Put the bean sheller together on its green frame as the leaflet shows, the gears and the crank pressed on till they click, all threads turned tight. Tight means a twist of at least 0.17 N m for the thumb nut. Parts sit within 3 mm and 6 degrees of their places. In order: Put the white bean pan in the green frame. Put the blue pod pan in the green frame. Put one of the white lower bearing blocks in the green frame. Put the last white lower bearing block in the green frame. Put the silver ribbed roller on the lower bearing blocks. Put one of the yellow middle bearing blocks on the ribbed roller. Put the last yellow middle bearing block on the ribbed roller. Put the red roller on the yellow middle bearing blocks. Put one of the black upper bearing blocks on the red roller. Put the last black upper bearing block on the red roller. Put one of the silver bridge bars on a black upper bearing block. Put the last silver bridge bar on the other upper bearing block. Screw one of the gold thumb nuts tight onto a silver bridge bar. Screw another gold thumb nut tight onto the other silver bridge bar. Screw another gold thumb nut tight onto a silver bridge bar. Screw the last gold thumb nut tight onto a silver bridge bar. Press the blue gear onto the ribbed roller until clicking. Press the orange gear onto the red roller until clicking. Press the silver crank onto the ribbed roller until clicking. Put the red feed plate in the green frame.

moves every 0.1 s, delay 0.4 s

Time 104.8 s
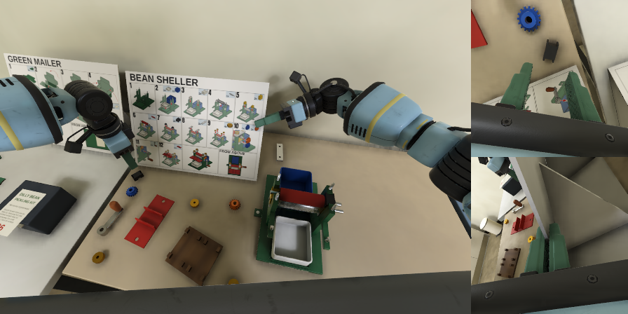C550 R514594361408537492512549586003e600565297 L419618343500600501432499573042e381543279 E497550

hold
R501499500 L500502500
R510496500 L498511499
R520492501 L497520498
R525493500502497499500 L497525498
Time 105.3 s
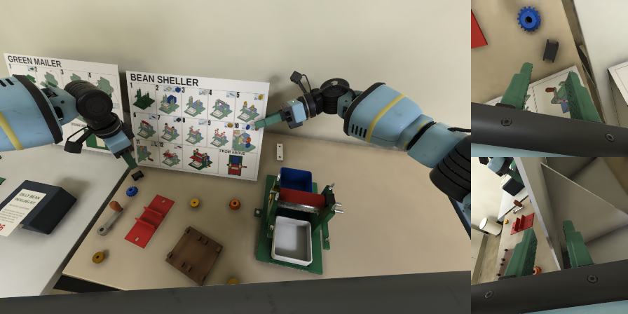C550 R514594362407537493512548587034e600565297 L419618343500600501432499573042e381543279 E497550

R525496497504494497500 L498525499
R521503492509488495500e502490502 L499524499
R517510488513482492503 L500520500
R514513486515479491500 L500512500
R514515485515478491500 L500504500500500500460
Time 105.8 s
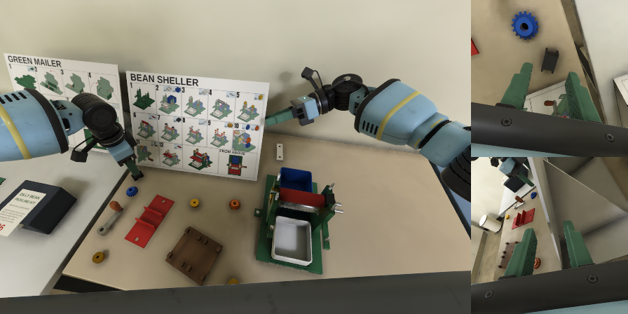C550 R525591361409540489508543590034e604563295 L418630342500600501432500573042e381548279 E497550

R515514486515478491500 L500500500500500500460
R516514488515479491500 L500500500500500500465
R515514490515479490500
R513514492515479490503
R511513495514479491500
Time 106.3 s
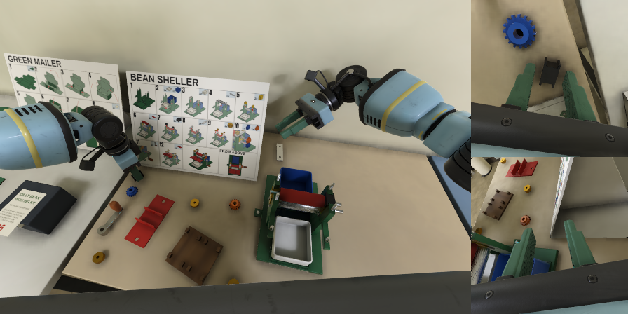C550 R533598354424558471479520596037e602559298 L418634342500600501432499573021e382551279 E497550

R510513498514479491500
R509513501515479491500
R507514504515479491500
R505513509515479491500
R503512513515479491500
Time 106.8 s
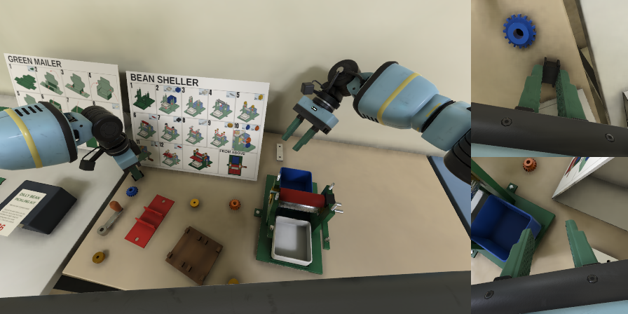C550 R540605351449578465444500583040e599555299 L418634342500600501432499573018e382551279 E497550

R501512516515479491503
R499512519515479491500
R498512521516479491500
R497512522516479491500
R497512523515479491500
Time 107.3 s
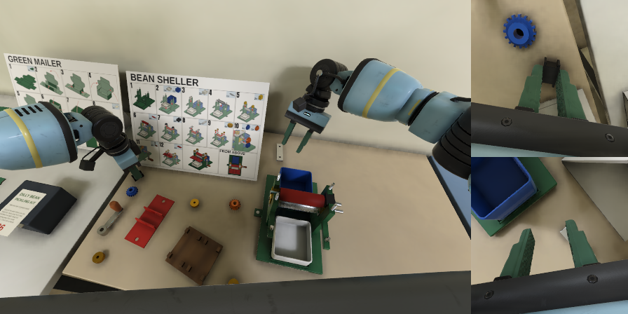C550 R543613356476594475416492553043e593553302 L418634342500600501432499573018e382551279 E497550

R497510522514481492500
R498506513509489495500
hold
hold
hold
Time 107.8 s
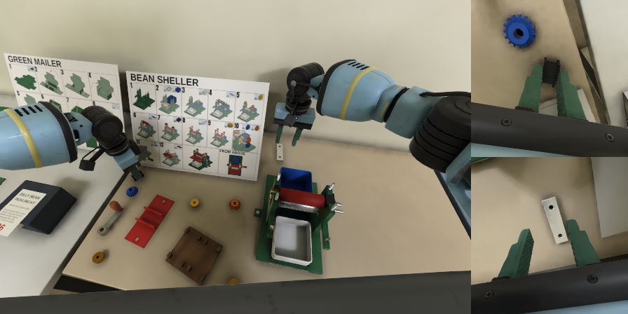C550 R541619369499600500401499513043e584552305 L418634342500600501432499573018e382551279 E497550

L500481500
L500462499e493480495
R500499500 L499450499e493474495
Re498496501 L500448499e494475495
L500446500e496477495
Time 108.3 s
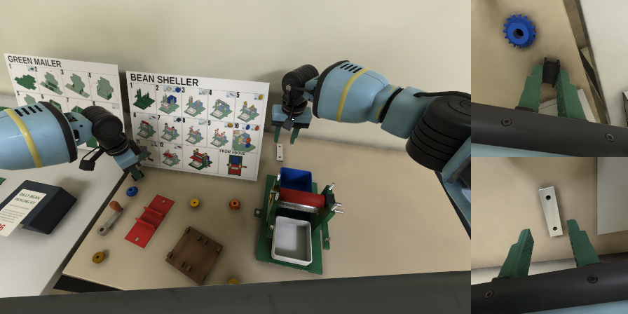C550 R541619369499600501401499512043e584552305 L418629342500600501432499573018e382549279 E497550

L500445500e497477495
L500446499e498478495
L502448499e500479496
L511455497500495500500
L523465493499490501500
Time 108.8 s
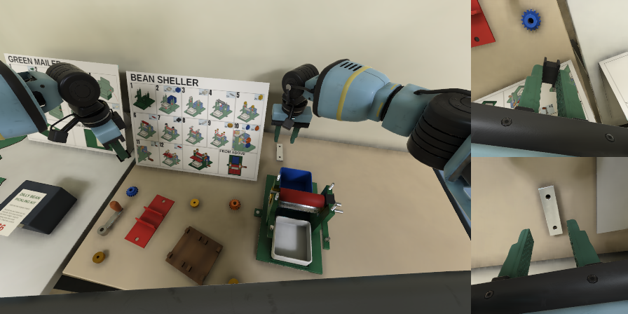C550 R541619369499600501401499512043e584551305 L418603342501600501432499573018e378536276 E497550

L536474488499490501500
L546481486500491500500
L550487484500492500500e518486512
L550490484500493500500e520485513
L551493484500493500500e523489515
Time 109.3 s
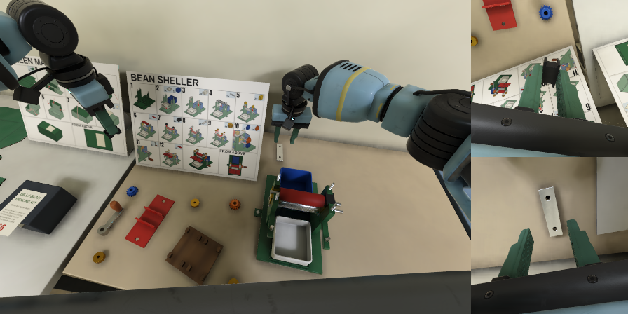C550 R541619369499600501401499512043e584551306 L428580339500600501424500565018e382527277 E497550

L552495484500494499500e526492515
L552496484500494499500e529492516
L551499484500494500500e532493516
L551500484500494500500e534493515
L551501484500494499500e536494514
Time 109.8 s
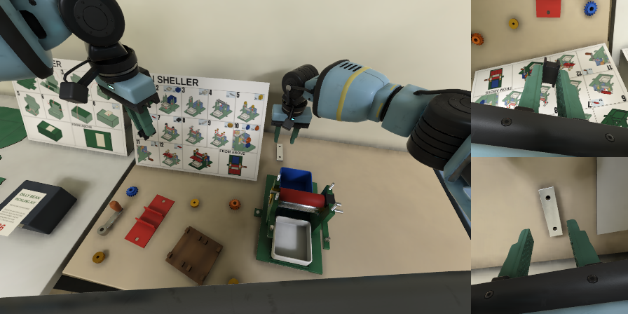C550 R541619369499600501401499512043e584551306 L456575330500600501416500554018e394520285 E497550

L552502485500494499500e538495513
L551504484500494500500e542494511
L551506484500494500500
L551509485500494500500
L551509485501493499500
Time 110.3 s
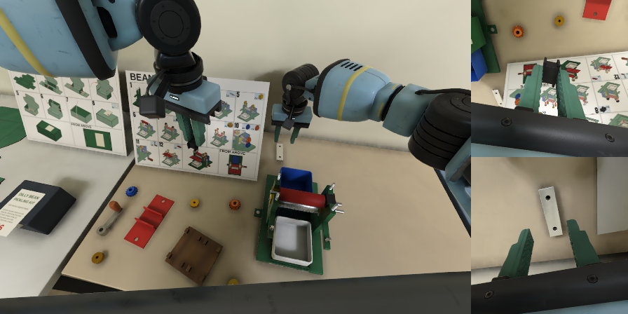C550 R541619369499600501401499512043e584551306 L488575321501600500410500543018e413517293 E497550

L549514485500492499500
L546521486500491499500e543506502
L539528488500490499500
L524531493501492499500
L509531498500495499500
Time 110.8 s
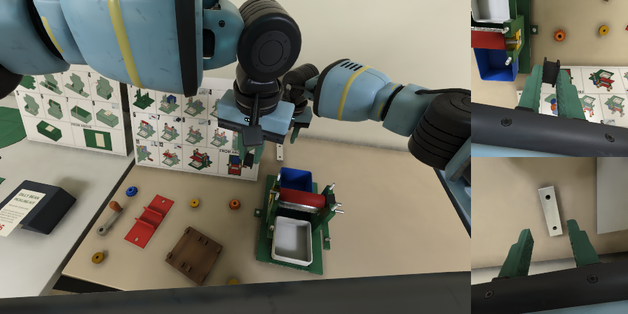C550 R541619369499600501401499512043e584551305 L513579313501600500405500532018e438517297 E497550

L501519500
L499507500
L500500500
hold
hold
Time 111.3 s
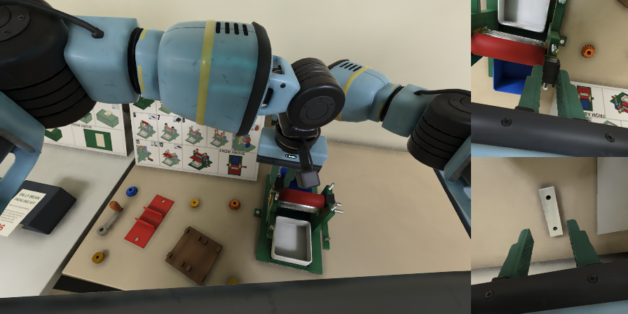C550 R541619369499600501401499512043e584551305 L525594309501600500402501520018e450524298 E497550

hold
L500503500
L500506500500499500500
L500508500
L500510500
L500510500
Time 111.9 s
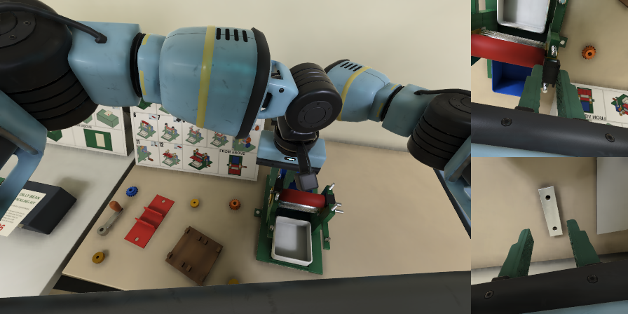C550 R541619369499600501401499512043e584551305 L525594310502600500402502520018e449524298 E497550

L500508500
L500504500
hold
L500500500
hold
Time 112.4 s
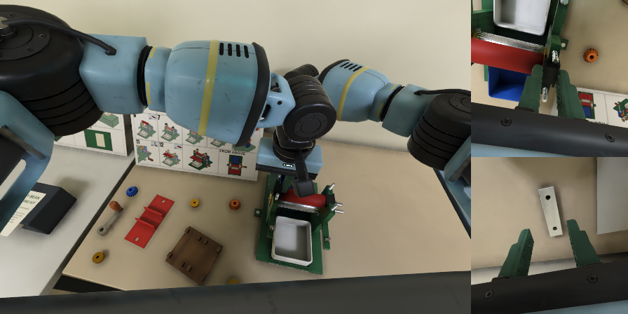C550 R541619369499600501401499512043e584551305 L525599310501600500402501519018e450527299 E497550

L500500500500500500510
hold
hold
hold
R500502500 L499498500
R499511501 L496486499e495488498
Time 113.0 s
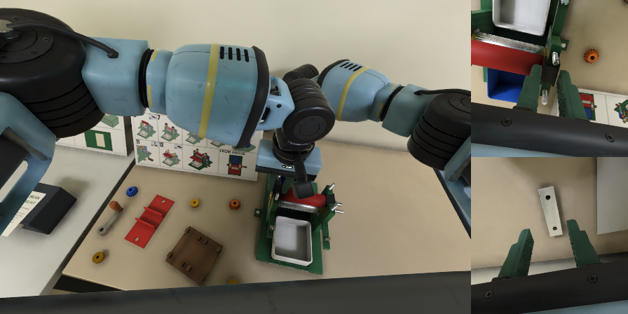C550 R541619369499600501401499512043e584551305 L525599309501600500402501519028e450527299 E497550

R497521502500501500500 L490474498
R497525501 L477474496
R499525501500501500500 L464481493500500500505
R499523500 L456490492
R499520500 L453498491499501500507e455493494
R500512500 L452504491499506500500
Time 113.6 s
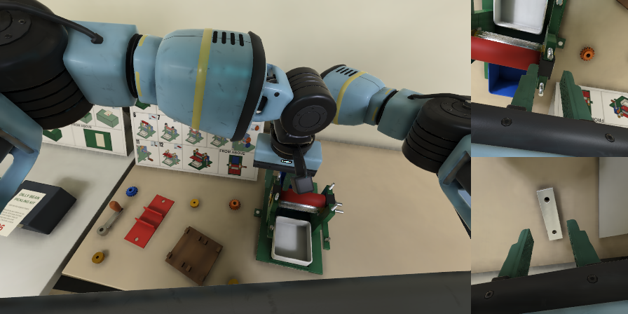C550 R540625369499600501401499513043e581555306 L521592309502600500402502519028e444521298 E497550

R500504500500500500460 L452507491499512501503
R500500500500500500460 L452511491499515501500
R499500500500500500467 L453512492500516501504e456507488
L454513492500516501500e458505485
L456512492500517501500
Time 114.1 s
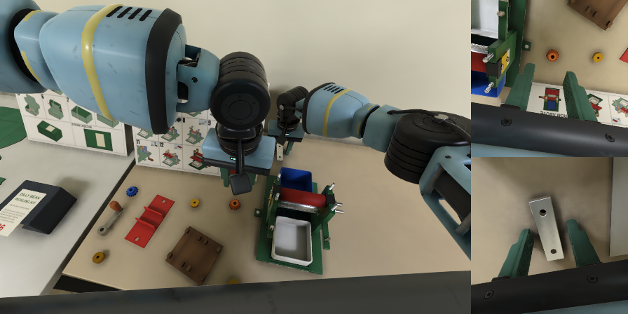C550 R540635370499600501401499514041e578560305 L497590304502600500403502526039e418519295 E497550

L462512493499517501500
L468511493499517501500
L477508496500517501500
L486505498500516501500
L494503499500510501500
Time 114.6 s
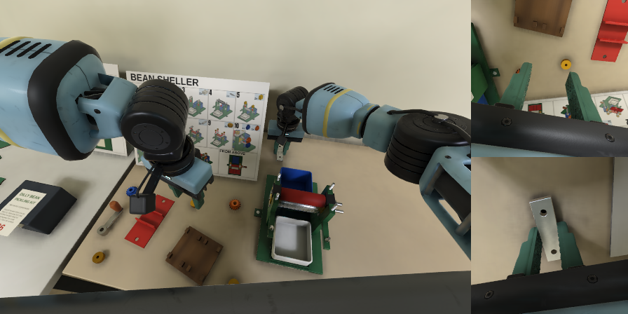C550 R540635370499600501401499514021e578560305 L472596299501600500416501554043e396523287 E497550

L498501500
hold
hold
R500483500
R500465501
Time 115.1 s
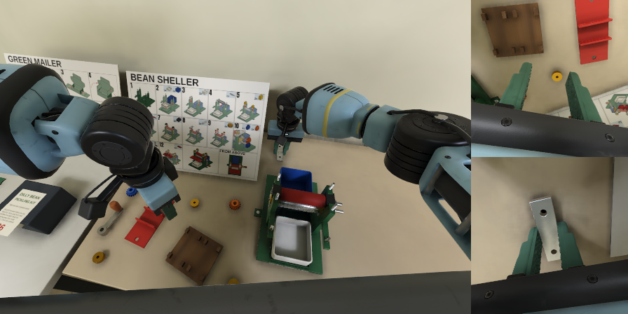C550 R540635370499600501401499514021e578560305 L463600298500600500432500574043e389526284 E497550

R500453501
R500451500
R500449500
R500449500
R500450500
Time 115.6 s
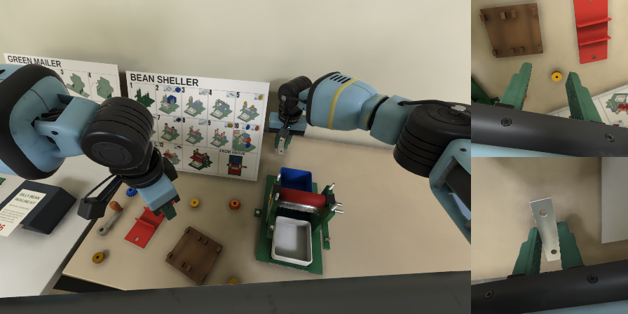C550 R540619370499600501401499514022e582553306 L463599298500600500432499573043e390526284 E497550

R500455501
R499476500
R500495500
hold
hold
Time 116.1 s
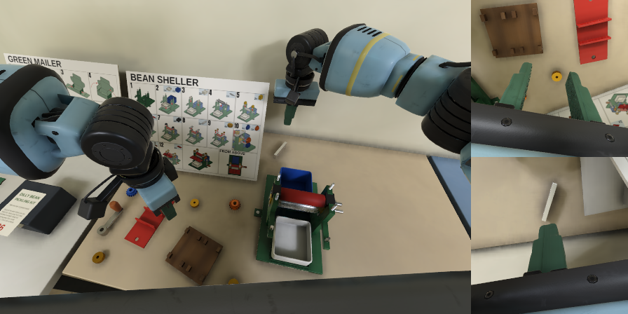C550 R540595370499600501401499514000e584539306 L463600298500600500432499573043e390526284 E497550

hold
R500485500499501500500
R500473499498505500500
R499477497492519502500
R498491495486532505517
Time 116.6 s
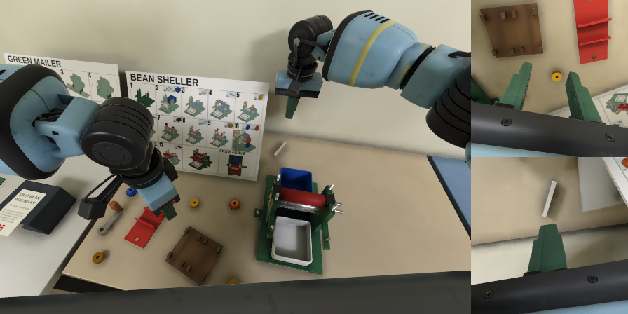C550 R540594370499600501401499514000e584539306 L463600298500600500432499573043e390526284 E497550

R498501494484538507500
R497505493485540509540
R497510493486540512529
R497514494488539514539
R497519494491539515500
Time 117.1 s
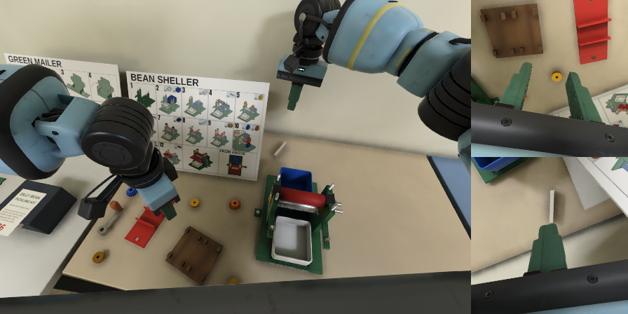C550 R539586367487598483419499559019e579537307 L463600298500600500432500573043e390526283 E497550

R497523496494540516535
R497527497496540518500e553525475
R497530499498539518522
R499533501501539518500
R499534502504538517500
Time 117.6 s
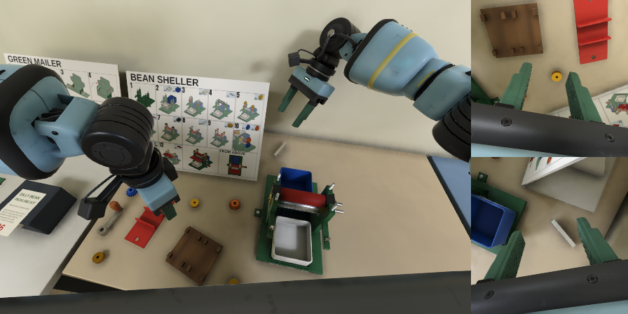C550 R537594365452587487474500597079e596548301 L463600298500600500432500573043e390526283 E497550

R500530502506532514500
R500526503506525511500
R501523504506522509500
R500515502504514506500
hold
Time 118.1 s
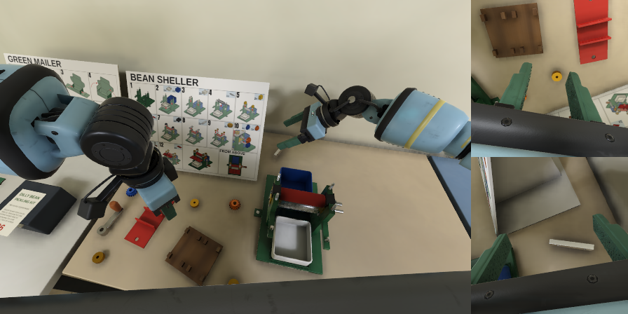C550 R537611365432567531543501590101e618561286 L463599298500600500432500573043e389526284 E497550

hold
hold
R502511503
R503521507500501500500
R503526506
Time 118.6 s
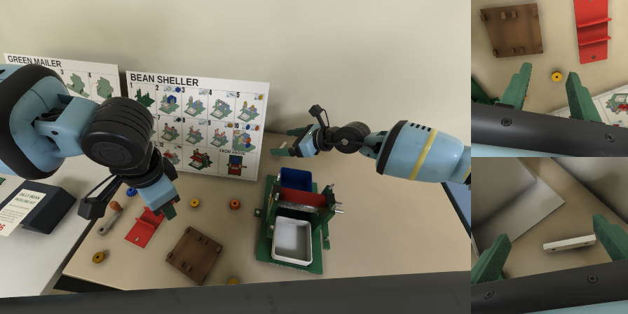C550 R537618366435558549561501579101e620563283 L463599298500600500432499573043e390526284 E497550

R502524504
R501524501
R501520500
R500512500
hold
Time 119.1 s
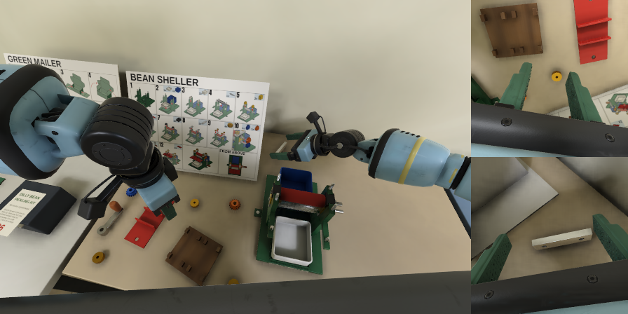C550 R538628369435558549561501579101e617569283 L463599298500600500432499573043e390526283 E497550

hold
R500501500499500500460
R500501500499500500460
R500501500500500500460
R499501499500499500460
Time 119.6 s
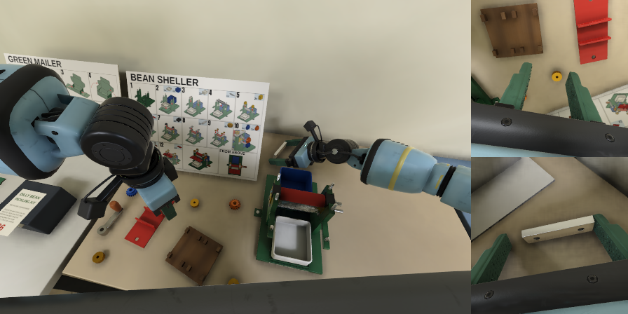C550 R538633369436558550562501579101e616573283 L463599298500600500432499573043e390526284 E497550

R499501499499499500490
R500501499499500500490
R500501499500500500490
hold
hold
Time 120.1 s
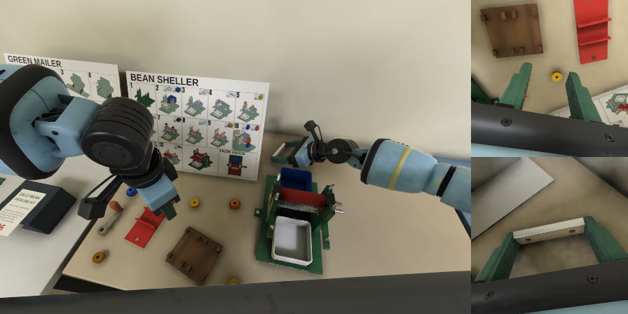C550 R538633369435558550561501579079e616573283 L463599298500600500432499573043e390526284 E497550

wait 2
R504494495493499492500
R510487491486499483500
R518481489484500478500e501461513
R530483479480501474500
R543484469478501471500
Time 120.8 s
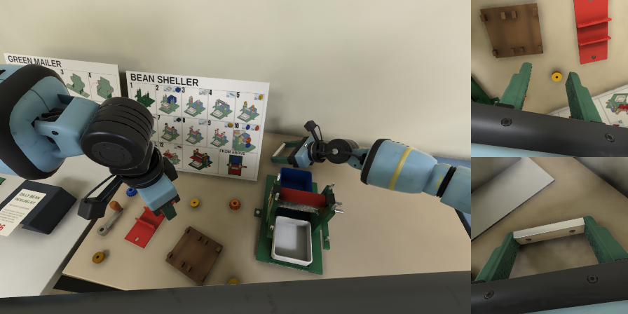C550 R538633369436559549561501579079e616570284 L463599298500600500432499573043e390526284 E497550

R549488464478500471500
R550493462478500472500
R551497462478500472500
R550501462477499471500e491487508
R547508463475499469500e481494515
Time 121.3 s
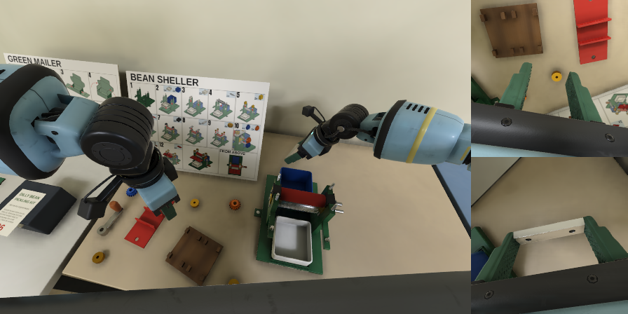C550 R554625357472594522562500579079e617551288 L463599298500600500432499573043e390526284 E497550

R541514468475500468500e471504521
R527522479480500473500
R513523489486500481500
R505515495493499490500
hold
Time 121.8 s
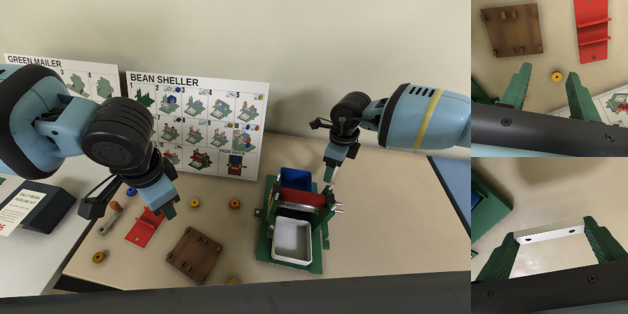C550 R581626337526595480561500579079e610547294 L463599298500600500432499573043e389526284 E497550

R501500500500500500500
hold
hold
R499500500500500500513
hold
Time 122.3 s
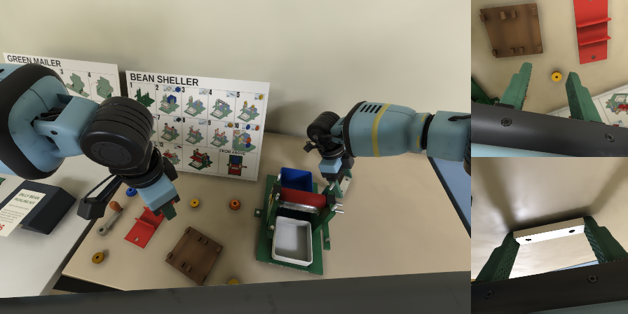C550 R586634333547581465561499579079e602552299 L463599298500600500432499573043e390526284 E497550

hold
hold
R500498500500498501500
R501492501502490504500
R501485503504482507493
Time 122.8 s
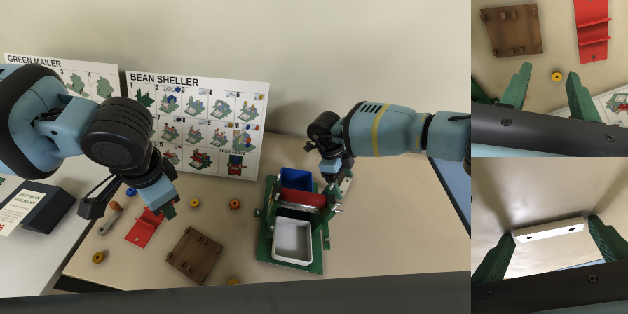C550 R586634333547581465561499579092e602552299 L463599298500600500432499573043e390526283 E497550

R501484504505473510500
R501487504505466513480
R501488503503463514500
R500488502501463515485
R500488500499464515500e529489473
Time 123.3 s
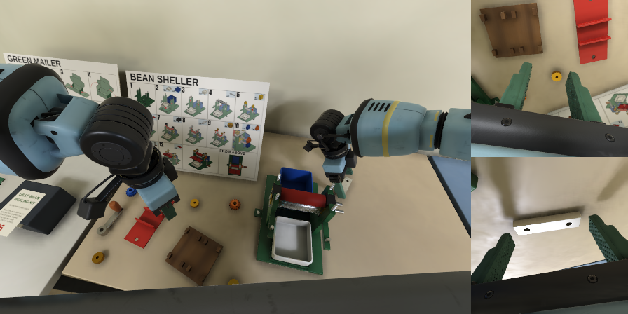C550 R586629333546586477544500590086e609547295 L463599298500600500432500573043e390526283 E497550

R500489499497464515486
R499491498495463514500
R499494497493463513500
R498495497491463513500
R498497497491467511500
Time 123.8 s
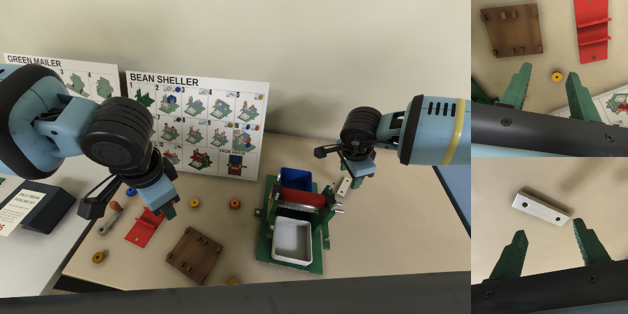C550 R586623334526596506476500597050e626541281 L463599298500600500432499573043e390526284 E497550

R499498498494480506500
hold
R500500500500499500500
hold
R500503500
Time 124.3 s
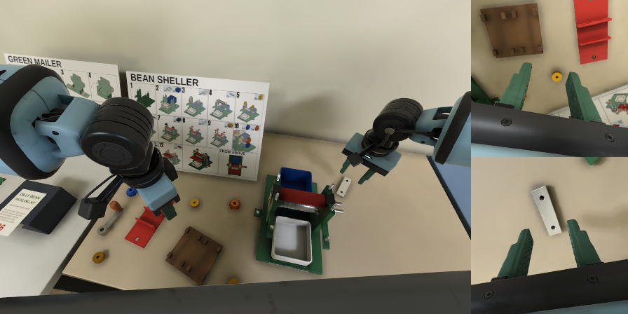C550 R586620333500600501423499563044e631542275 L463600298500600500432500573043e390526284 E497550

R501512500
R502521501500501499500e497504504
R501525500e495506507
R500524500500501500500e496508505
R501523500e496509505
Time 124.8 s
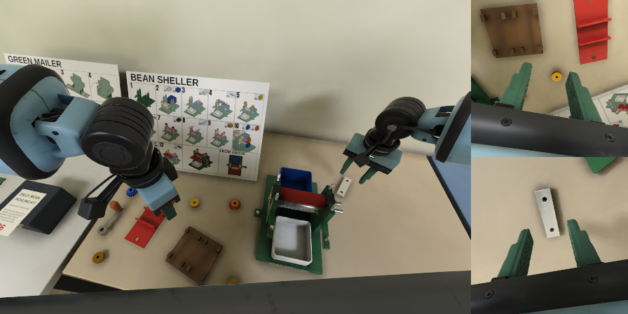C550 R586622333499600500421499561044e631543275 L463600298500600500432499573043e390526284 E497550

R500518500
R500511499
R500503500
hold
R500500500500500500460
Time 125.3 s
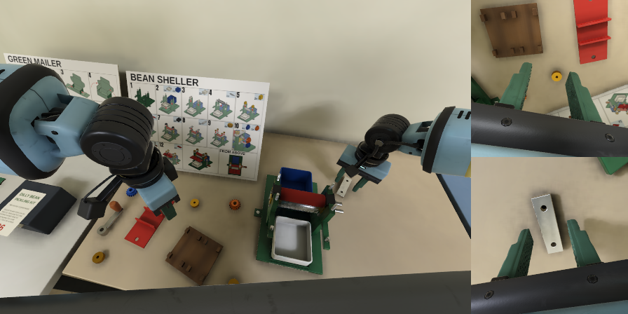C550 R586634333500600500422500563044e628546278 L463599298500600500432499573043e390526284 E497550

R500500500500500500460
R500500500500500500460
hold
hold
R500500500500500500460
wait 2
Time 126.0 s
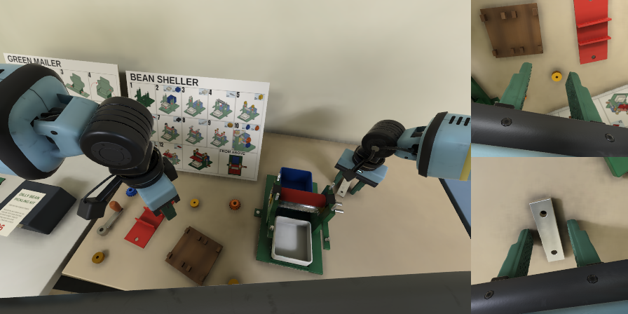C550 R586635333500600500422500563041e628546278 L463599298500600500432499573043e390526283 E497550

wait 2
R497484497500496500500
R493468494500493500500
R488460490500492500500
R483459486499492500500
R481459483499493500500
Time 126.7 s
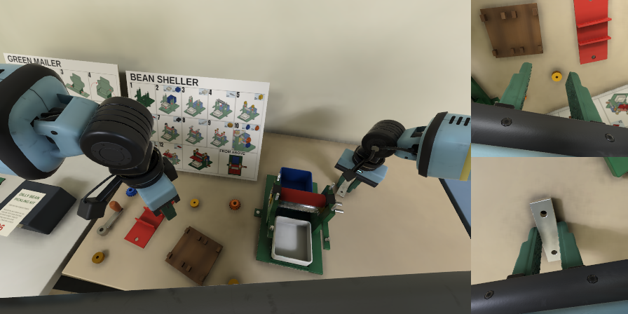C550 R586633332500600500421500561021e629545277 L463599298500600500432500573043e389526283 E497550

R479460482500494500500e502484496
R478462481500494500500e501484497
R477462480499493500500e499484499
R476463479499493500500
R475465478499494500500
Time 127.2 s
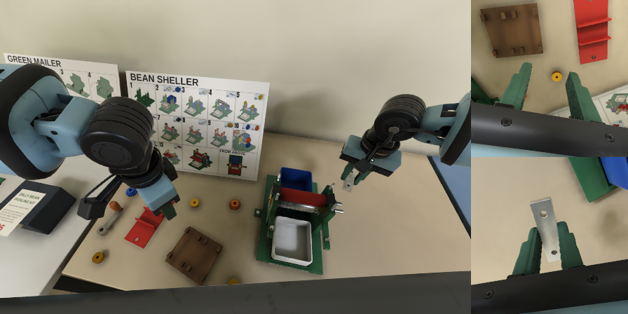C550 R577610324500600501413499549021e632537273 L463599297500600500432500573043e389526283 E497550

R474466477500493500500
R473469476500492500500
R474479477499491500500
R476490480499490500500e491489509
R485506486500491501500e492496507
